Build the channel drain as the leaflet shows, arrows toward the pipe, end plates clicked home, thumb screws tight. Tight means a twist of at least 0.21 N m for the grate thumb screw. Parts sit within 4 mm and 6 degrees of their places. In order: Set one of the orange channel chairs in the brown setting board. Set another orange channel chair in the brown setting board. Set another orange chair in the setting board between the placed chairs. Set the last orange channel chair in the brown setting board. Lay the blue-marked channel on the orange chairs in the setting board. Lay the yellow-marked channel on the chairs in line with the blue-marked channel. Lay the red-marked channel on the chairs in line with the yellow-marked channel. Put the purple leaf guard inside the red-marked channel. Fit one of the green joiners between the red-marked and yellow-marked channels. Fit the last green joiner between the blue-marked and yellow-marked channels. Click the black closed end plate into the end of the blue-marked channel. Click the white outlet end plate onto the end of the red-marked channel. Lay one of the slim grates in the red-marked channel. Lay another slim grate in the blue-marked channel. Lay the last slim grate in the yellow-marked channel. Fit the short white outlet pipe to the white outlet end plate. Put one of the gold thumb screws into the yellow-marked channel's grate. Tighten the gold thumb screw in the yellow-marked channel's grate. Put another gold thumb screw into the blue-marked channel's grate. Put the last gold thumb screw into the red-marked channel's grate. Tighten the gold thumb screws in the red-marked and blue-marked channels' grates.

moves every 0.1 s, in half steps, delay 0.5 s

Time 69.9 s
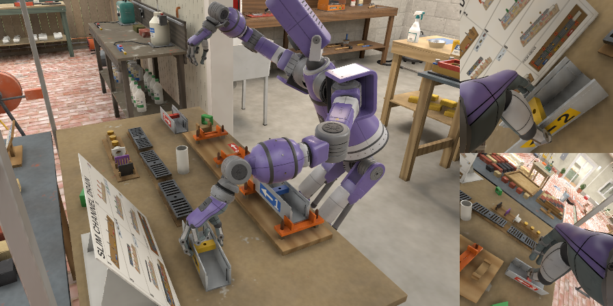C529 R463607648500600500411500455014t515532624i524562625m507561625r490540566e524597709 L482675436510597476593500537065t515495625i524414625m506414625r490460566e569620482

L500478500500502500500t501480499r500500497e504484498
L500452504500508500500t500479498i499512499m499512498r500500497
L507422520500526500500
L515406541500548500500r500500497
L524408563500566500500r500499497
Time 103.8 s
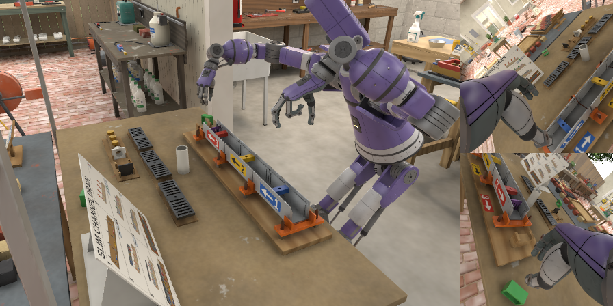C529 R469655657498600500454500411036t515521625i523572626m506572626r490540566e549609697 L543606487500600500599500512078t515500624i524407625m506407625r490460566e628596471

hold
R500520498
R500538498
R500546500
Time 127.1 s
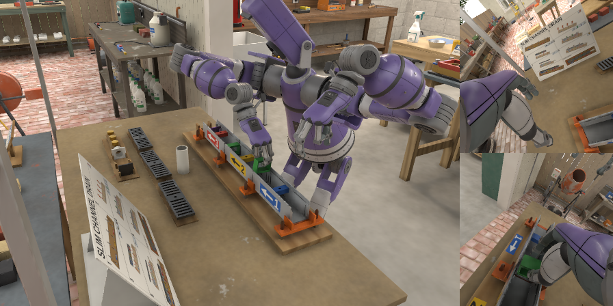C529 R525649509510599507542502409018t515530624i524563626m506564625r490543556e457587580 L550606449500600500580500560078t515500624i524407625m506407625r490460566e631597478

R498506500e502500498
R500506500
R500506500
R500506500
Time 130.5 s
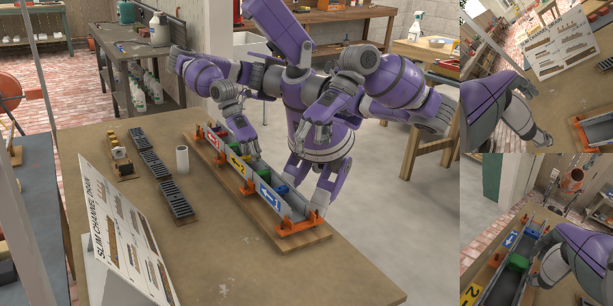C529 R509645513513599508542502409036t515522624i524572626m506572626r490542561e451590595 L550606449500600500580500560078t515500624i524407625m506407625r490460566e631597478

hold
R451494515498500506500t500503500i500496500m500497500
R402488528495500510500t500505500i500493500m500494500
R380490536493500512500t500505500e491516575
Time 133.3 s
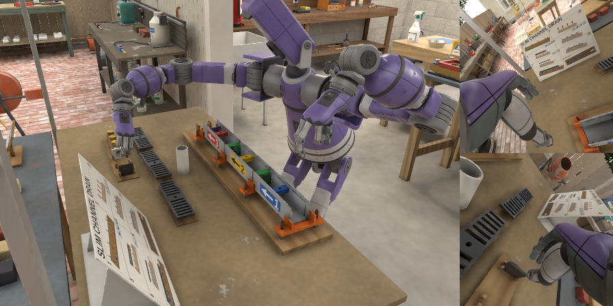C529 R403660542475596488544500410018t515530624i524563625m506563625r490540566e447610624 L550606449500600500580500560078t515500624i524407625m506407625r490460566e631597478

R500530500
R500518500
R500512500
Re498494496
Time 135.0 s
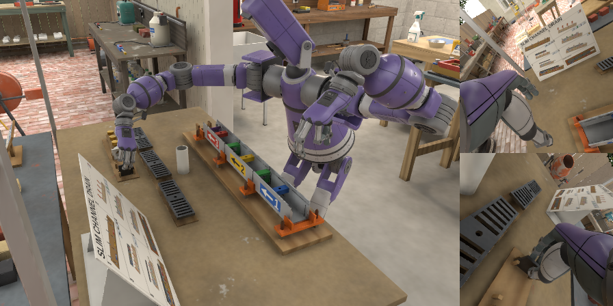C529 R402674542475596488544500410008t515535624i524559625m506559625r490540566e447615623 L550606449500600500580500560078t515500624i524407625m506407625r490460566e631597478

Rt502517493i498493497m499494497r500500497
R500498500t503522490i497490495m499491495
R500478500t502520492r500500497
R504454498m500491495r500500497
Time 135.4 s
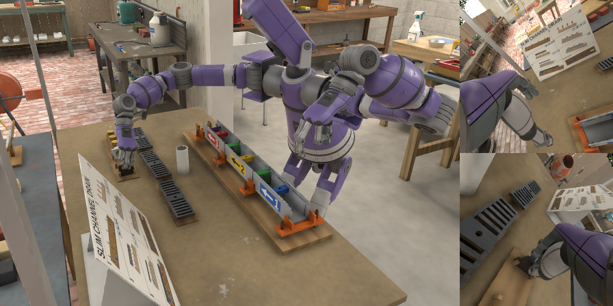C529 R403673541475596488544500410003t515537625i524555626m506556626r490540566e447615623 L550606449500600500580500560078t515500624i524407625m506407625r490460566e631597478

R521426489i498489496m499491496
R545412475502500498500r500500497
R570418459
R589434448502500498500r500501497e500464496
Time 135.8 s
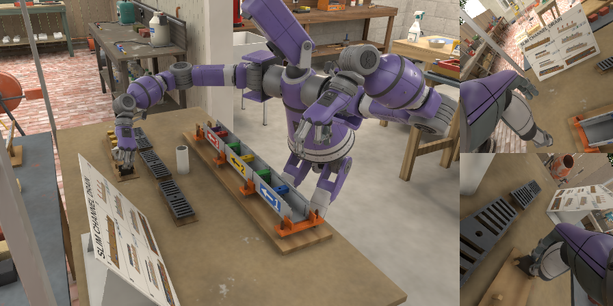C529 R403672542475596488544500410001t515540624i523555625m506556625r490540563e447614623 L549606449500600500580500560078t515500624i524407625m506407625r490460566e631597478

R599450444e499466490
R601462443500500496500e499476480
R606468441500500496500r500501498e498476470
R604474441e498476464
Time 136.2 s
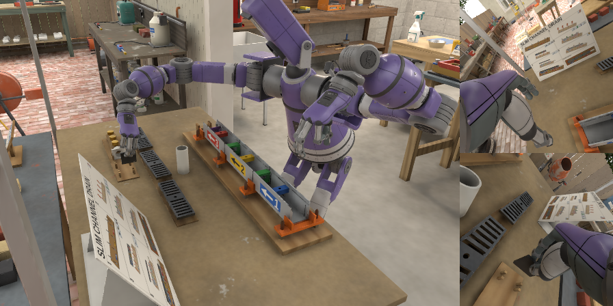C529 R412655536475596489544501410001t515540624i523555625m506556625r490541559e447608625 L550606449500600500580500560078t515500624i524407625m506407625r490460566e631597478

R606478439502500498500e499474454
R608480437e501472446
R608484439502500496500e504472438
R606484439e508470435
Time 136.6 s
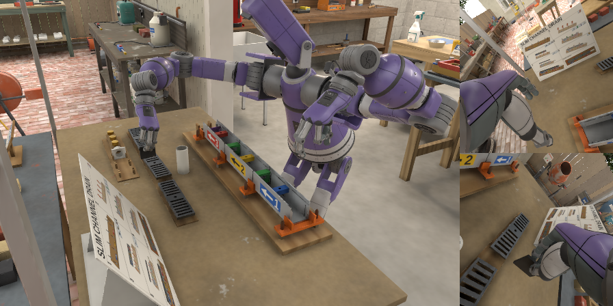C529 R434646524477597489544500410001t515540624i523555625m506556625r490542557e447602621 L550606449500600500580500560078t515500624i524407625m506407625r490460566e631597478

R610488439e513468425
R608488439500500498500e519468421
R608492439e525472414
R606494439500500496500e531472416
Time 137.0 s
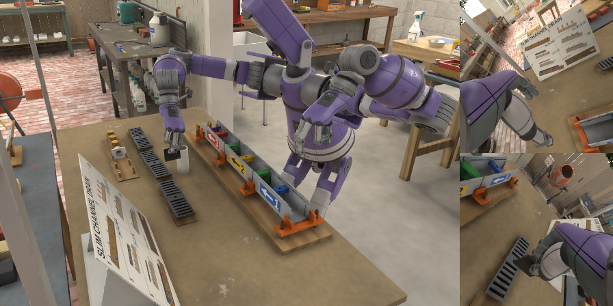C529 R457642511478597491543501410001t515540624i523555625m506556625r490542556e448596610 L550606449500600500580500560078t515500624i524407625m506407625r490460566e631596478

R606494439e539472413
R608496439500500498500e546476411
R610496437500500498500e554482408
R608500437500500498500e560490410
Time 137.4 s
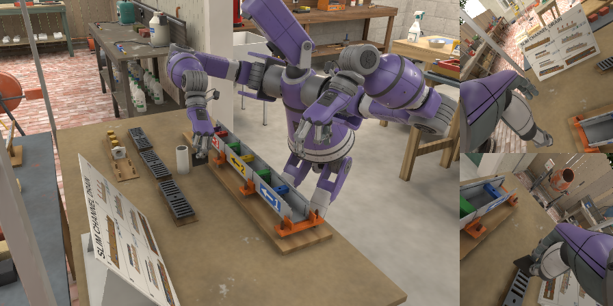C529 R481639498479597491544501410001t515540624i523555625m506556625r490542556e452589592 L550606449500600500580500560078t515500624i524407625m506407625r490460566e631597478

R608502439500500498500e569492413
R606504439500500498500e575494419
R608504439
R606508441500500498500e575530425
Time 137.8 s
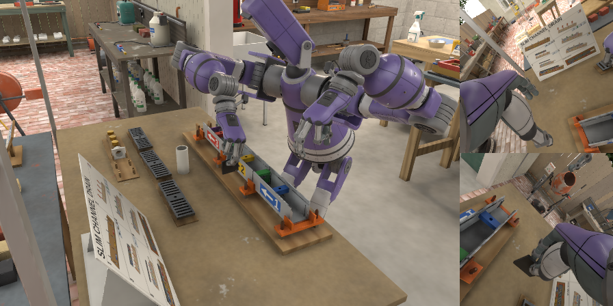C529 R504638485481598492543501410001t515540624i523555625m506556625r490542556e462583573 L550606449500600500580500560078t515500624i524407625m506407625r490460566e631597478

R599514446e568556430
R577518455500500498500e559552446
R548520471e538536470
R523520486498500498500
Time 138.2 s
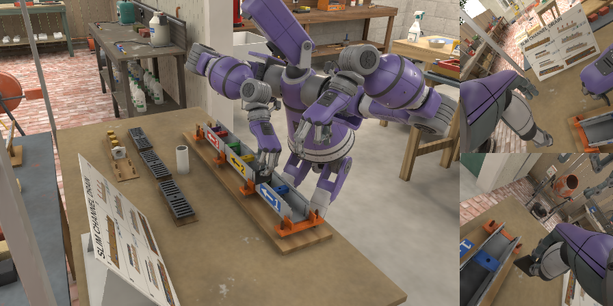C529 R528639472482598493543501410001t515540624i523555625m506556625r490542556e479583555 L550606449500600500580500560078t515500624i524407625m506407625r490460566e631597478

R506512496
hold
hold
R500500500
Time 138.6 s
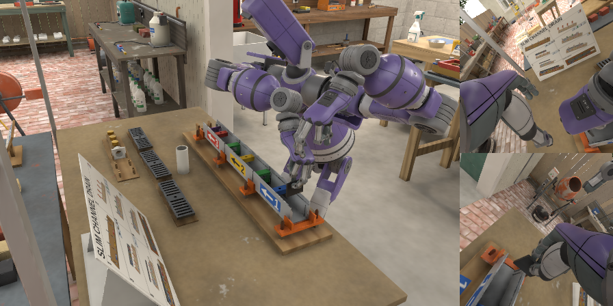C529 R545643462483598494543502410001t515540624i523555625m506556625r490542556e492593543 L550607449500600500580500560078t515500624i524407625m506407625r490460566e631597478

hold
R500506500496498496500
R500512500492498495500
R498518498
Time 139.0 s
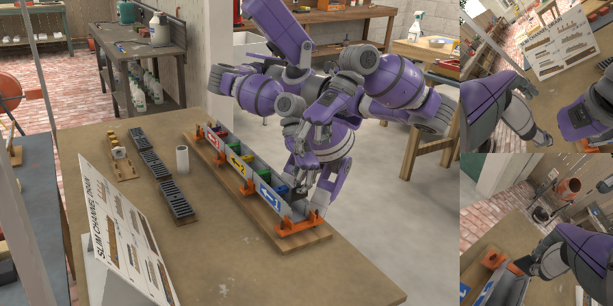C529 R546644462484598493543500410001t515540624i523555625m506556625r490542556e492594542 L550606449500600500580500560078t515500624i524407625m506407625r490460566e631597478

R500518500e492524499
R500518500e496530496
R500514500t502518493r500501500e498524496
R496508498
R496504498498500500500
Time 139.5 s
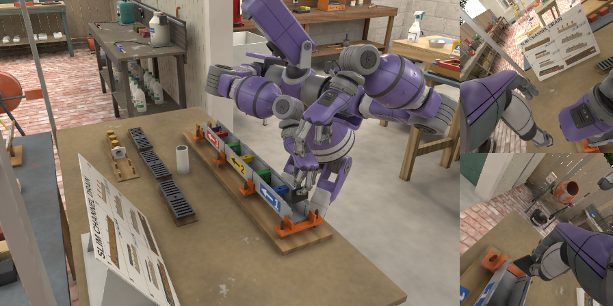C529 R546647462486598489544496410001t515540624i523555625m506556625r490542556e490596543 L549606449500600500580500560078t515500624i524407625m506407625r490460566e631597478

R500504500496500506500
R504504504495500512500
R508506503495500512500
R508506501495500510500e508506495
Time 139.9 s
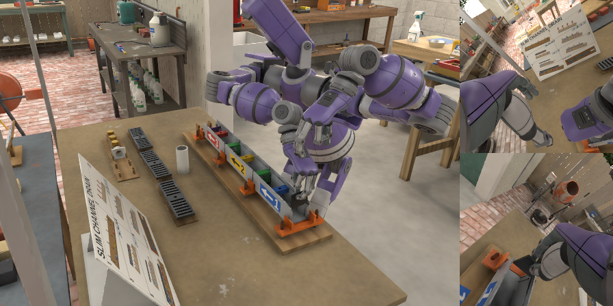C529 R546650462486598489544496410001t514539624i523555625m506555625r490543556e489601542 L550606449500600500580500560078t515500624i524407625m506407625r490460566e631597478

R504506502496500506500e504514496
R500506502e498520498
R500506500e500512498
R500510500
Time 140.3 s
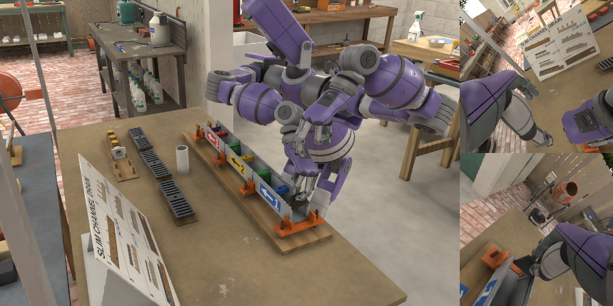C529 R547651462480597486544496410001t514539624i523555625m506555625r490543556e490599542 L550606449500600500580500560078t515500624i524407625m506407625r490460566e631597478

hold
hold
hold
R500510500t503530486i497484493m499485492
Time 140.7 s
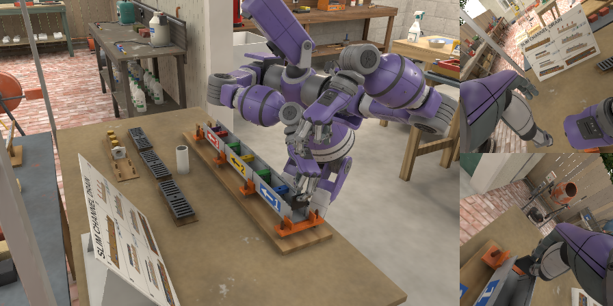C529 R547652462478596484544496410001t514539624i523555625m506555625r490543556e491603541 L549606449500600500580500560078t515500624i524407625m506407625r490460566e631597478

R500520500t506542474i496477488m499479487
R500528500t507542473i496477488e498530498
R500530500t508542473i496476487e498540498
R500528500e500532498
R502524500
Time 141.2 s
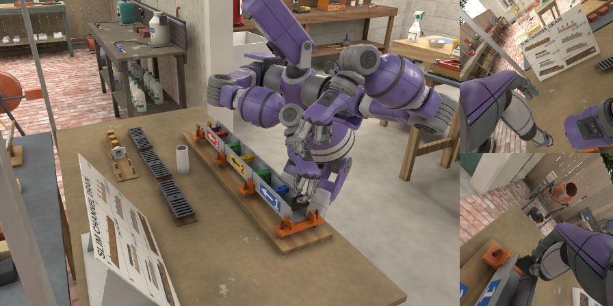C529 R547653462478596484544495410001t514540624i523555625m505555625r490543556e491603541 L550606449500600500580500560078t515500624i524407625m506407625r490460566e631597478

R502522500
R500520500
R500522502
R500528500e498528502
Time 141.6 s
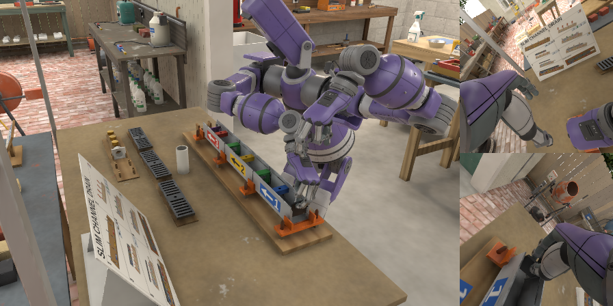C529 R547659462478596484544496410000t514541623i523555625m505555624r490543556e490610541 L549606449500600500580500560078t515500624i524407625m506407625r490460566e631597478

R498532500t508543472i495478488e502538500
R498536500e500534502
R498538500
hold
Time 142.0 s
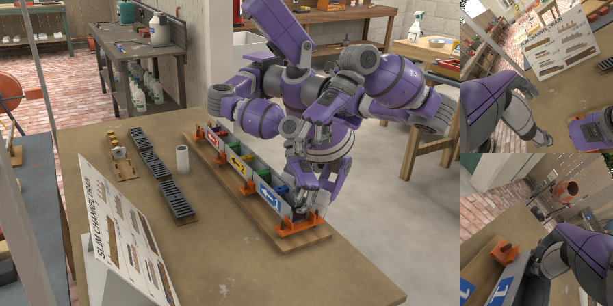C529 R547662462478596483544495411000t514541623i524554625m506555624r490543556e490612541 L550606450500600500580500560078t515500624i524407625m506407625r490460566e631597478

R498528500
R498516500
R498508500
R498502500
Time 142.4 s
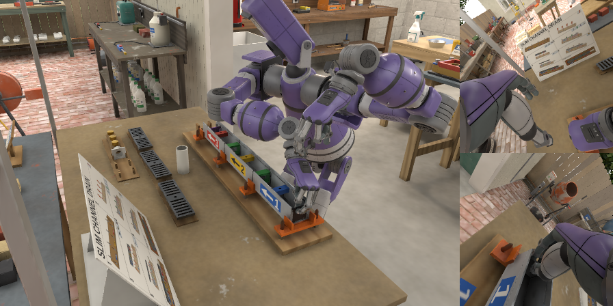C529 R547662462478596482544494411000t513541623i523554625m505555624r490543556e490616541 L550606450500600500580500560078t515500624i524407625m506407625r490460566e631597478

R498496500
R500494500
R500494500
hold
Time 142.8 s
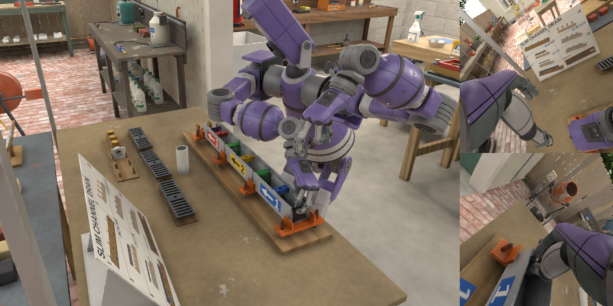C529 R547662462478596483544495410000t514541623i523554625m505555624r490543556e490615541 L550606449500600500580500560078t515500624i524407625m506407625r490460566e631597478

hold
hold
hold
R500500500
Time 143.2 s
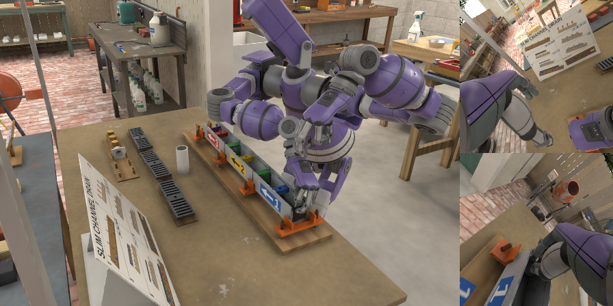C529 R547661462478596484544496410000t515541623i523555625m506555624r490543556e490615541 L550606449500600500580500560078t515500624i524407625m506407625r490460566e631597478

R500504500
R500506500
R500504500
hold
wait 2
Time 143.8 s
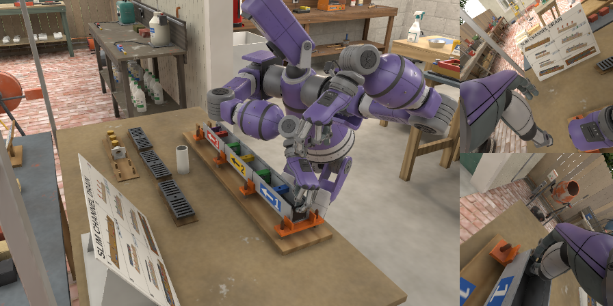C529 R547661462478596484544495410000t515541623i523555625m506555624r490543556e490615541 L550606449500600500580500560078t515500624i524407625m506407625r490460566e631597478

R500500500t505534481i496483492m499484491
Rt501513496i499494498m500494498
R500498500t500499500i502500500m499500500
R500494500t500499500i504501500m499501500
R500476500t500499499i501502499m499502499
R496452502t500499499i500502499m500502499
R471438522t500494500i501506500m500506500r500499501
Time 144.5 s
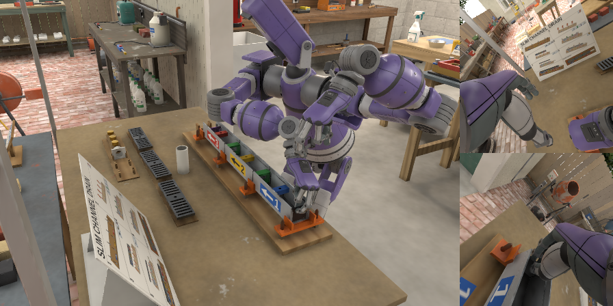C529 R547662462478596484544495410000t514540623i519555625m507555624r490543556e490615541 L550606449500600500580500560078t515500624i524407625m506407625r490460566e631597478

R439436544t500488501i501511501m500511501r500499505e436454538
R416452559502500500500t500484501i501516501m500516501r500497507e419456555
R404468568t500483500i500516500m500516500r500498507e414474568
R399480575r500499505e411488582
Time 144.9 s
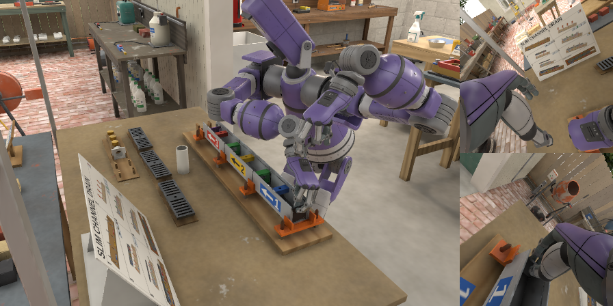C529 R547658462478596484544495410004t515538624i523557624m506557624r490543556e490612541 L550606449500600500580500560078t515500624i524407625m506407625r490460566e631597478

R397484575i500505500
R395486577r500500502
R395492577504500500500
R397494577
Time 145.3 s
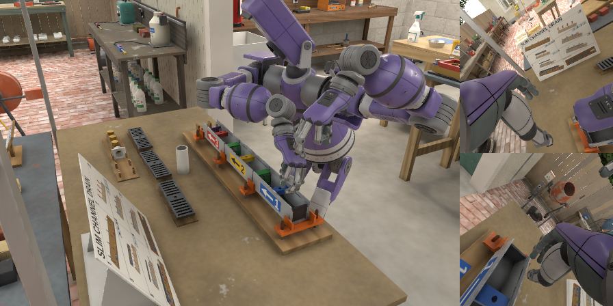C529 R533646472477596484544496410031t515524624i524571625m506571625r490541562e474605552 L549606449500600500580500560078t515500624i524407625m506407625r490460566e631597478

R395496577e451504611
R395498577e461502615
R395498575
R399498575502500502500
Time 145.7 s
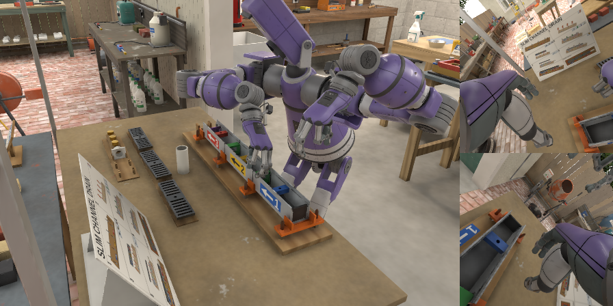C529 R511643488477596484544496410048t514516624i524578625m506579625r490540566e457605572 L549606449500600500580500560078t515500624i524407625m506407625r490460566e631597478

R397500575
R397500575
R397502575502500500500e506506594
R395504575e512502587
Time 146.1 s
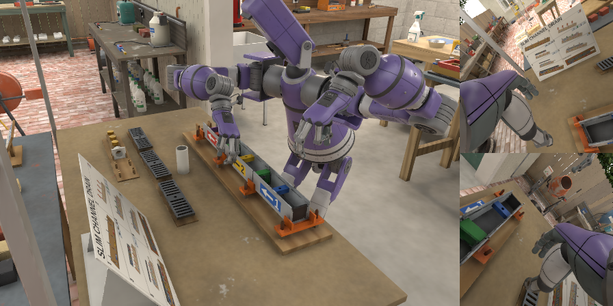C529 R488641504477596485544496410048t515515624i524578625m506579625r490540566e448607597 L550606449500600500580500560078t515500624i524407625m506407625r490460566e631597478

R395504575502500500500
R397506575
R397510575
R397510575502500502500
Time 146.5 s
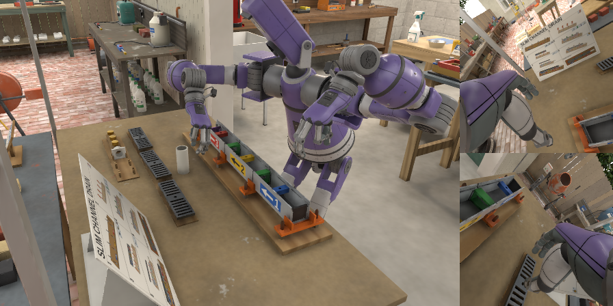C529 R466641520477596486544497410048t515515624i524578625m506579625r490540566e447609620 L550606449500600500580500560078t515500624i524407625m506407625r490460566e631597478

R397510575
R395512575
R396516573502500500500
R398518571e502498506
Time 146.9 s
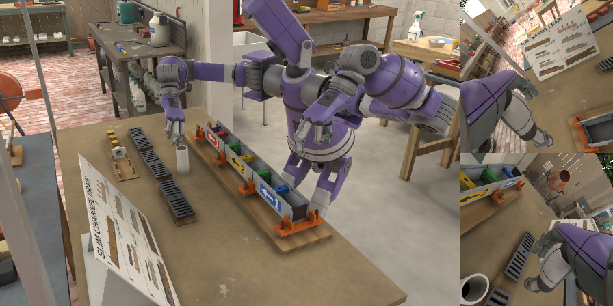C529 R443642536477596486544498410048t515515624i524578625m506579625r490540566e450611636 L550606449500600500580500560078t515500624i524407625m506407625r490460566e631596478

R397522575502502502500
R400526572
R404534570502500502500
R414546562
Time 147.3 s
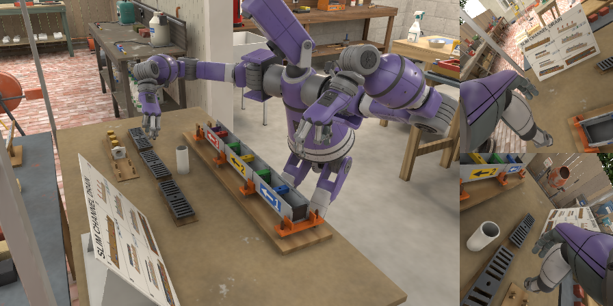C529 R421645552477596487545498411048t515515624i524578625m506579625r490540566e452613641 L550606449500600500580500560078t515500624i524407625m506407625r490460566e631596478

R427552551
R456548531504500502500
R483536511
R494520500
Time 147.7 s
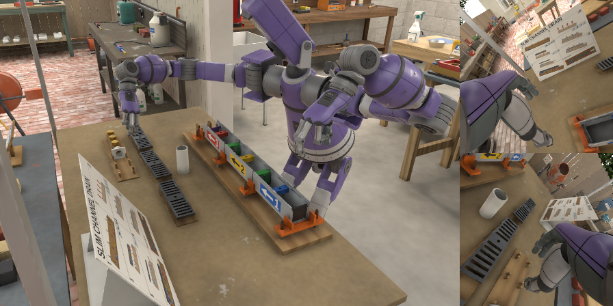C529 R399650568477597487544499410048t515515624i524578625m506579625r490540566e451613639 L550606449500600500580500560078t515500624i524407625m506407625r490460566e631597478

hold
hold
R502500500
hold
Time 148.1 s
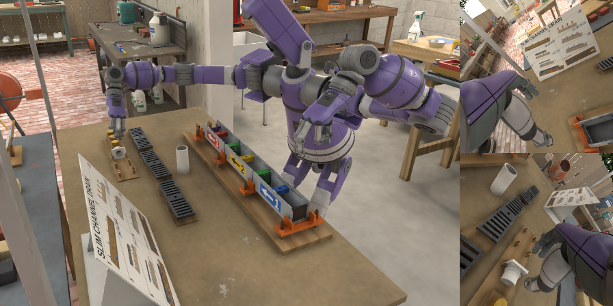C529 R386660577477597488545500411048t515515624i524578625m506579625r490540566e449616632 L549606449500600500580500560078t515500624i524407625m506407625r490460566e631597478

R500500500
R498504500
R498520500
R500538498498502498500
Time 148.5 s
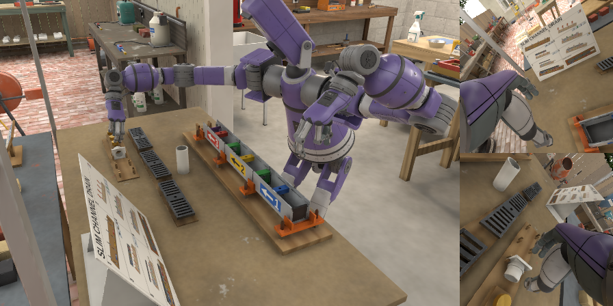C529 R385662577476597489544501410048t515515624i524578625m506579625r490540566e449617632 L550606449500600500580500560078t515500624i524407625m506407625r490460566e631597478

R500546498
R498544500e500510496
R500538500
R500528500
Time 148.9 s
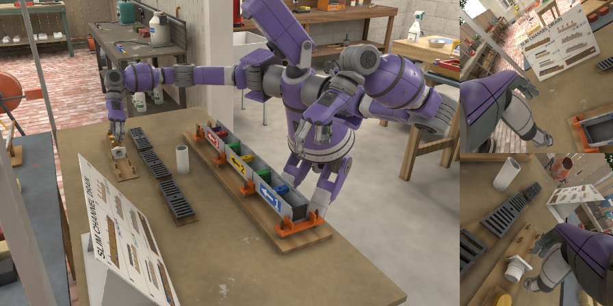C529 R385662577476597489544501410048t515515624i524578625m506579625r490540566e449617631 L550606449500600500580500560078t515500624i524407625m506407625r490460566e631597478

R500520500
R498512500
R500506500
hold
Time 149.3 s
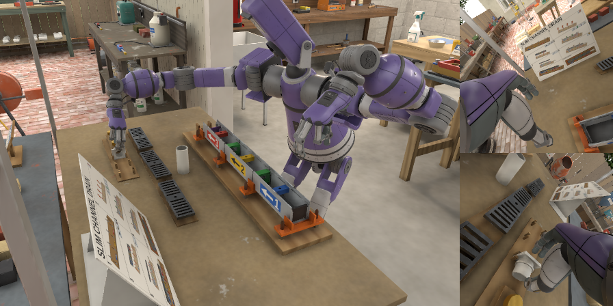C529 R385672577477597488544500410048t515515624i524578625m506579625r490540566e449620631 L550607449500600500580500560078t515500624i524407625m506407625r490460566e631597478

hold
hold
Rt500505500i500495500m500496500
hold
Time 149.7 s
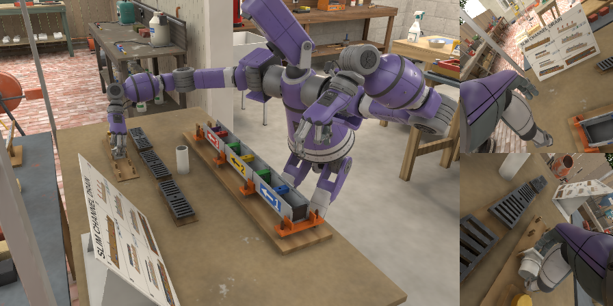C529 R385676577477597488544500410048t515515624i524578625m506579625r490540566e449621630 L550606449500600500580500560078t515500624i524407625m506407625r490460566e631597478

Ri500495500m500496500
Rt500504500i500495500m500496500
Ri500495500m500496500
Rt500503500i500495500m500496500
Rt500498500i500501500m500496500
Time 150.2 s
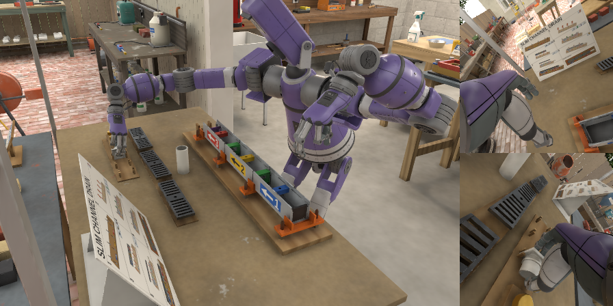C529 R385676577477597488544500410042t515518624i524575625m506576625r490540566e449621630 L550606449500600500580500560078t515500624i524407625m506407625r490460566e631597478

Rt501502500i499498500m501500500
Rt501509499i499495499m500498499r500500498
Rt501516497i499491498m500494498r500500497
R500490502t501517497i499491498m500492498
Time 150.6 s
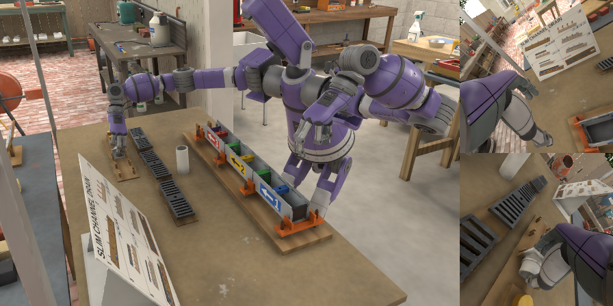C529 R385676577477597488544499410036t515520624i524572626m506571625r490540566e449621630 L550606449500600500580500560078t515500624i524407625m506407625r490460566e631597478

R500468500i499489498m500491498r500500497
R517444491500498500500r500500497
R550428475502494498500t501516496
R580430461502492496500t501517496i499491498r500500497
R595438454502490496500
R605444449502490496500r500501497
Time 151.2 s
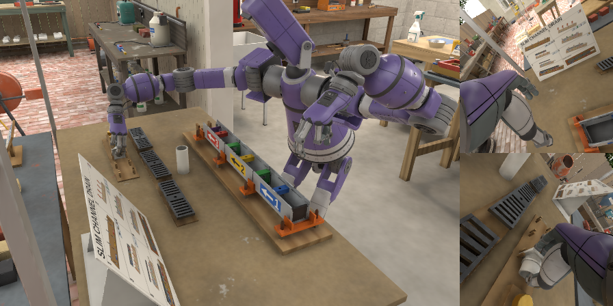C529 R385674577477597488544499410033t515523624i524571626m506571625r490540563e449620631 L549606449500600500580500560078t515500624i524407625m506407625r490460566e631597478

R605448449500492496500e512480529
R605452449500494496500
R605452449502494496500r500501499
R597454452502494496500
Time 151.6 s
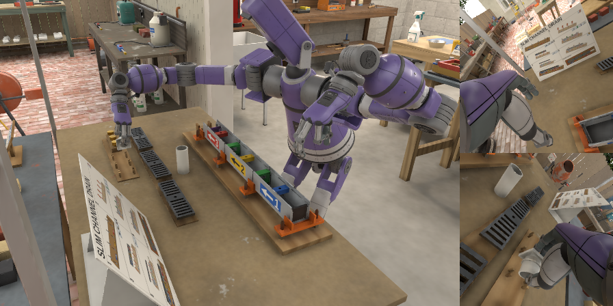C529 R398660571479597489547500412033t515522624i524570626m506570625r490540560e452616640 L550606449500600500580500560078t515500624i524407625m506407625r490460566e631597478

R585458456500494496500
R556472472r499501499
R525486488
hold
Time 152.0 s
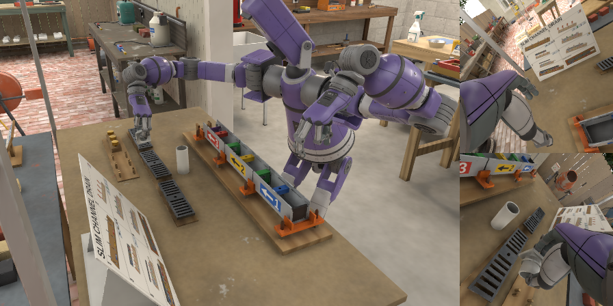C529 R420649560481598489552500415033t515522624i524570626m506570625r490541557e454612645 L550606449500600500580500560078t515500624i524407625m506407625r490460566e631597478

hold
hold
B499499499
B495495495
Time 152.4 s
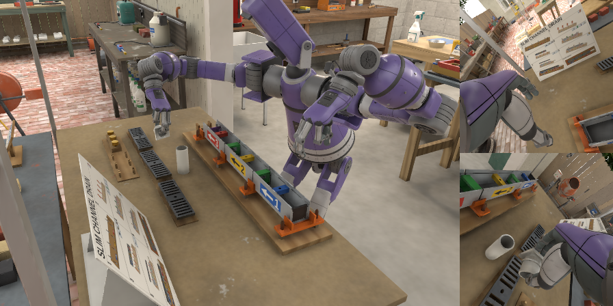C529 R436641553483598489555500416033t515522624i524570626m506570625r490543556e453611643 L550606449500600500580500560078t515500624i524407625m506407625r490460566e631597478

B490488489
R500500504 B485482484
B480477480
B475473475
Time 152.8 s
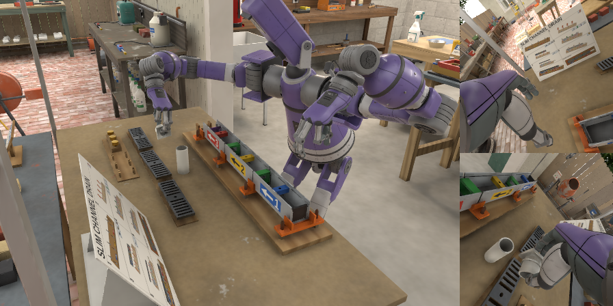C529 R436641553483598488555500416033t515522624i524570626m506570625r489543556e453611643 L549606449500600500580500560078t515500624i524407625m506407625r490460566e631597478

B472470472
B470467470
Rt502518496m499493498 B469465469
B469465468
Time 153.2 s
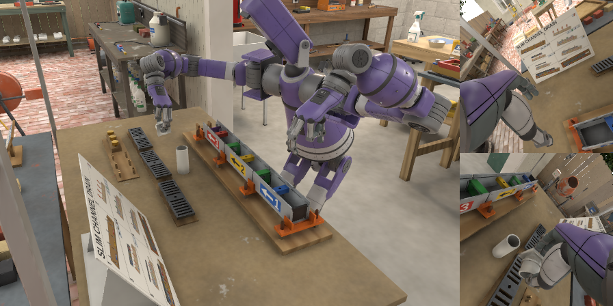C529 R434641565483598489552500414033t515522624i524570626m506570625r489543556e454611658 L544607457500600500582500557078t515500624i524407625m506407625r490460566e625597485

B470467469
B471469471
B474472474
R500500498 B478475477
